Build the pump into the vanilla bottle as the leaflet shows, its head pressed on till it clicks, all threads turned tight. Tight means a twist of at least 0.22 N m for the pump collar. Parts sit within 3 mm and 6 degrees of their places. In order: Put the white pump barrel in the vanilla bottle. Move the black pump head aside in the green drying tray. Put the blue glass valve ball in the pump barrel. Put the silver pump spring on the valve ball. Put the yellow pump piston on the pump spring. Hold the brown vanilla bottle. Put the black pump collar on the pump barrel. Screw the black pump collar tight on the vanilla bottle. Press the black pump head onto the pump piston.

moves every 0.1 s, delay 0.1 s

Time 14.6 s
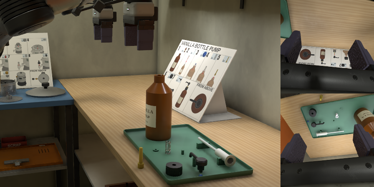C513 R497533519500600500467500594094e439506464 L464539626500600500467500594094e423505696

hold
B505500500
B518500500
B534500500
B546500500
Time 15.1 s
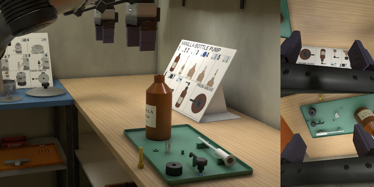C513 R500533520500600500467500594094e441506465 L467540627500600500467500594094e426505697

B552500499
B551500499
B542500500
B526500500
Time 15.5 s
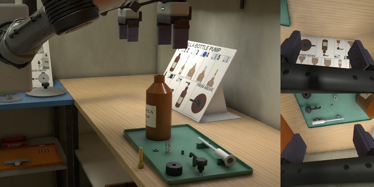C513 R519533526500600500467500594094e461506472 L487539634500600500467500594094e446505703

hold
hold
hold
hold
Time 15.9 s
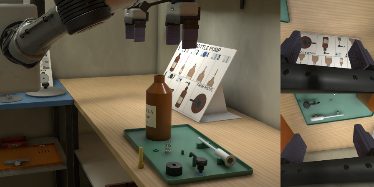C513 R525533528500600500467500594094e467506474 L493539636500600500467500594094e452505705

hold
hold
hold
R505510495500507501460e504508500
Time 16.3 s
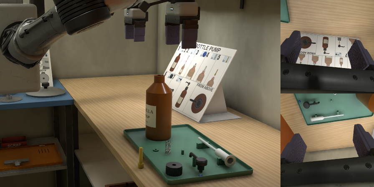C513 R525533528500600500467500594094e467506474 L493539636500600500467500594094e452505705

R512520491499516502460e506511500
R517530487499523504460
R520534485500526504500
R521538484500528504460e508515501
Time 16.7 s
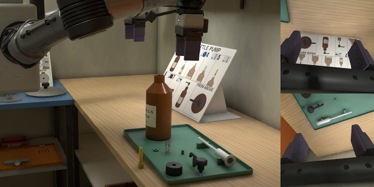C513 R530542524496600499492500600082e469510474 L493539636500600500467500594094e452505705

R520537484501528504500e509515502
R521537484501528504500e509517502
R522536484501528504500e510515504
R522537485502528504500
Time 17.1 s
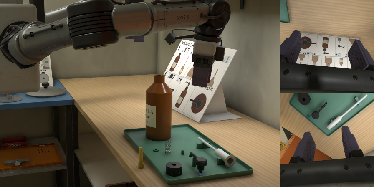C513 R538556518490599503528500596054e473516475 L493539636500600500467500594094e452505705

R521537485503528504500
R521537485503528503500e510515505
R522537486503528503500
R522538486503529502500
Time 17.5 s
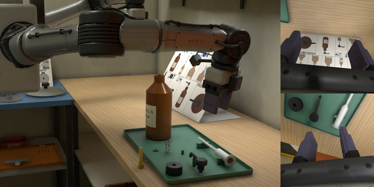C513 R548574511487598512568500573046e477521478 L493539635500600500467500594094e452505705

R521537487503528502500
R519537488504527502500
R517534490504524501500
R512527493502516500500
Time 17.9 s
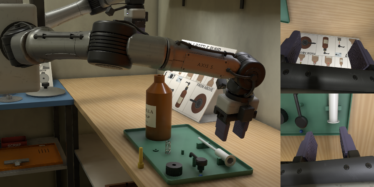C513 R557590505490597522592501540046e482528482 L493539635500600500467500594094e452505705

R507519497501507499500
R504511499
R501506499
R500502500500500500500
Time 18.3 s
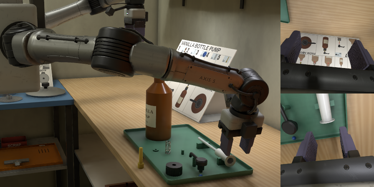C513 R560597504492597525595500530046e485532484 L493539636500600500467500594094e452505705

R500501500
hold
hold
R499511503
R499522506500499500500e503506504
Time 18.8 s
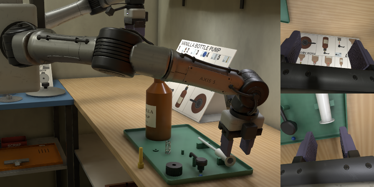C513 R560598504492597525595500530046e485532484 L493539636500600500467500594094e452505705

R498525507e505505506
R499520506
R500513503
R500507501
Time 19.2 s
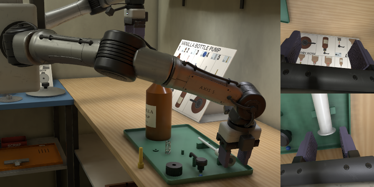C513 R559606506492597525595500531046e487534486 L493539636500600500467500594094e452505705

hold
hold
R500500500
hold
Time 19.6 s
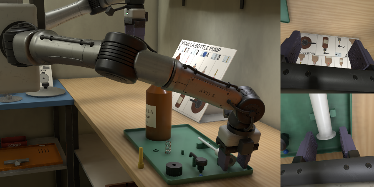C513 R559609507492597525595500531046e487535486 L493539636500600500467500594094e452505705

R500500500500500500460
R500500500500500500460
R500500500500500500460
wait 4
R500500500500500500460
R500500500500500500464
hold
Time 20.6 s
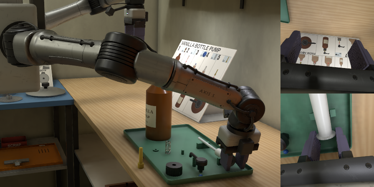C513 R559609507492597525595500531032e487535486 L493539636500600500467500594094e452505705

R500498500
R499486501
R498472502499499500500
R496461505497494499500
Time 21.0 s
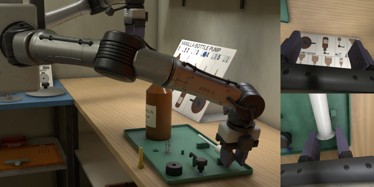C513 R559605507492597524595500531032e486534486 L493539636500600500467500594094e452505705

R493457509493488497500
R490459512490481495500
R488463514488477494500
R488466515487476493500
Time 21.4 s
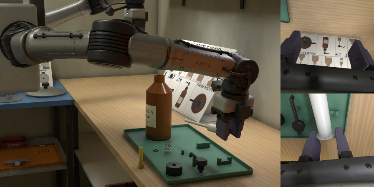C513 R555588511494599512587499550032e482527482 L493539636500600500467500594094e452505705

R488466517488476491500
R488466518489476490500
R488467519490475489500
R488467520491475488500
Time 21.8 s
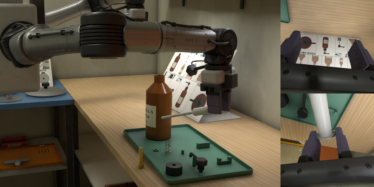C513 R550573518508600494563500577032e478522478 L493539636500600500467500594094e452505705

R487467521492475488500
R487468522493476487500
R488468522495476486500
R488468523496475486500
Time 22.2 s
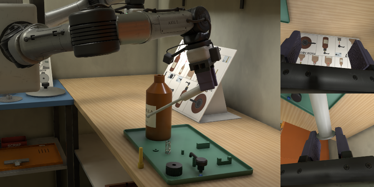C513 R545559527530595490531500595032e473520475 L493539636500600500467500594094e452505705

R487467524498475486500
R487467525499476485500
R487467524500476485500
R487467525502475485500
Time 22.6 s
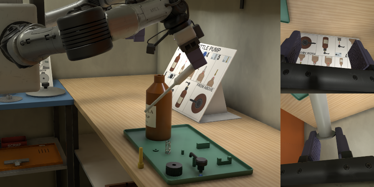C513 R539545537552585502495500600032e469520471 L493539636500600500467500594094e452505705

R486467525503475485500e487499492
R485467526505475486500e488500493
R485466526506475486500
R485466526507475487500
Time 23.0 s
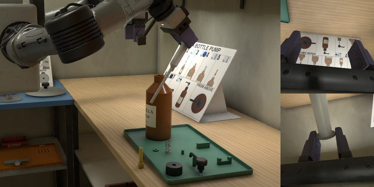C513 R534532547563574524464500593032e464520468 L493539636500600500467500594094e452505705

R484466526508476487500
R483467527510475488500
R482467527511475489500
R482467528512475490500
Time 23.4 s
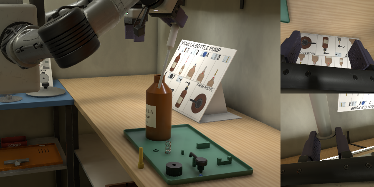C513 R526518558561557555433500574032e461522466 L493539636500600500467500594094e452505705

R481469528512475491500
R479474529513476492500
R479481527513478494500
R486495518510483496500
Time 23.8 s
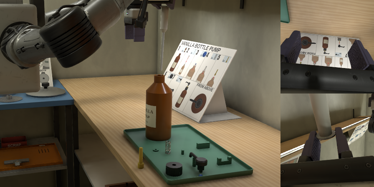C513 R517504571539535585409501542032e462522467 L493539635500600500467500594094e452505705

R494506509507488498500
R498509503504493499500
R499506501502497500500
hold
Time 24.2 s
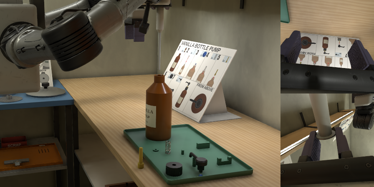C513 R514505575527526593404500527032e463524467 L493539636500600500467500594094e452505705

R500501500
hold
hold
R500515499
R500531499
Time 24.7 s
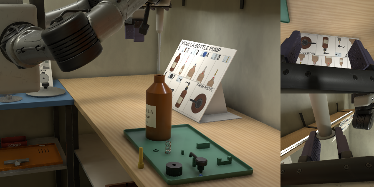C513 R514506575526526593404500527032e463524467 L493539636500600500467500594094e452505705

R500544500
R500550500
R500550500
R500546500
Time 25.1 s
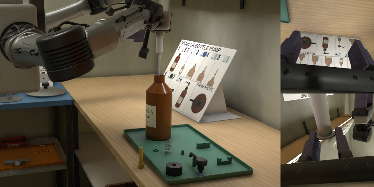C513 R514525575526526593404500527032e460530464 L493539636500600500467500594094e452505705

R500538499
R499530499
R500525500
R500524500
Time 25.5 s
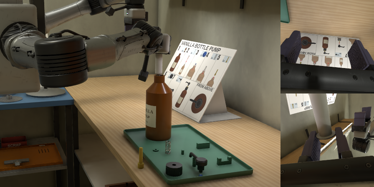C513 R513541575526526593404500527032e457533463 L493539636500600500467500594094e452505705

R500525500
R500524500
R500522500
R500518500
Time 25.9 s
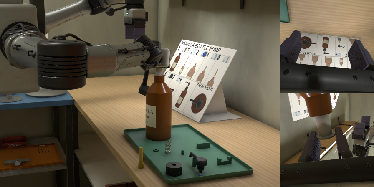C513 R514550575526526593404500527032e458535463 L493539636500600500467500594094e452505705

R500512499
R500507499
hold
R499501500
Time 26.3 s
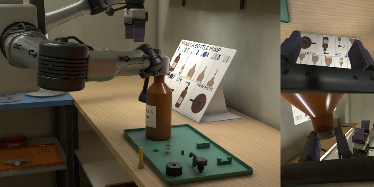C513 R514555575526526593404500527032e458536463 L493539636500600500467500594094e452505705

hold
R500500500
R500500500500500500514
hold
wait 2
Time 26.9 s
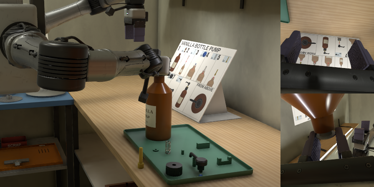C513 R514556575526526593404500527032e458536463 L493539636500600500467500594094e452505705

hold
hold
R500499498
R497496487
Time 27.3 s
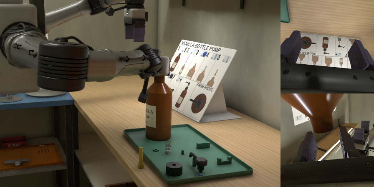C513 R514556575526526593404500527046e458536463 L493539636500600500467500594094e452505705

R495494474499499500500
R497501462494497502500
R503509455487494503500
R509517454481491504500
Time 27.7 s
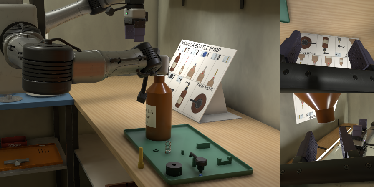C513 R512555565524529592403500526046e449537459 L493539635500600500467500594094e452505705

R513523455477489505500
R515528457475489504500
R516530458474488503500
R517532459474488503500
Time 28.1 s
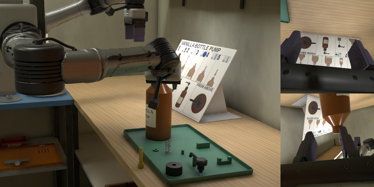C513 R517563546510557581401500511046e448537459 L493539636500600500467500594094e452505705

R519531460474489501500
R520531460474489500500
R520532460473488499500
R521532460473488498500
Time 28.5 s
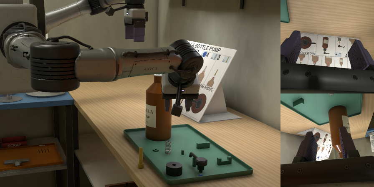C513 R524575530498580560400500496046e456536462 L493539636500600500467500594094e452505705

R521531460474488496500
R520529461476489495500e516498509 Le500500500
R518525465478490495500
R514518474483493496500
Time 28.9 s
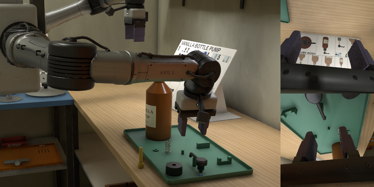C513 R533588513494596526402500479046e463536466 L493539636500600500467500594094e452505705

R510513483488495497500
R506507491493497498500
R503504495496498499500
hold
